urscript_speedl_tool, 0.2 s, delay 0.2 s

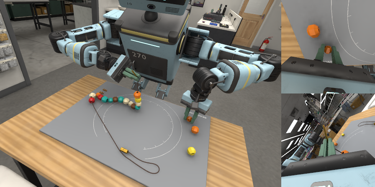R 17 293 548, 75 -1 -66, -50 64 -58, 4. L 275 457 508, 1 100 1, -76 1 65, 23. Base. Camera 475, 6 56 83, 99 -11 0

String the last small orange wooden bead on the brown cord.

speedl(in_tool([0.000, 0.000, 0.000, 0.00, 0.00, 0.00]), a=5) # right
rq_move(255) # right
speedl(in_tool([0.039, 0.048, -0.168, -0.17, 0.30, 0.08]), a=5) # left
rq_move(253) # left
set_base([0.000, 0.000, 0.00])
